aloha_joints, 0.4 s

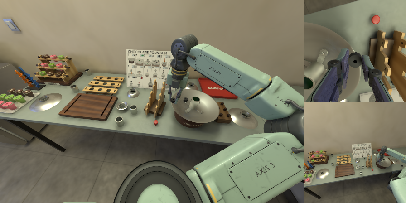R joints 68 106 -69 115 -68 101 65, 633 -53 187, 3 0 -100, 24 97 1, 23. Torso joints 617. Base. Camera 236 10 549, 70 9 -71, 12 -99 0
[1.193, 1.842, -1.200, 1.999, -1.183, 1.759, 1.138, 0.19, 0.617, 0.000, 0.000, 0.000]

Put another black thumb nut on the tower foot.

[1.345, 1.826, -1.278, 2.030, -1.209, 1.710, 1.071, 0.13, 0.618, 0.000, 0.000, 0.000]
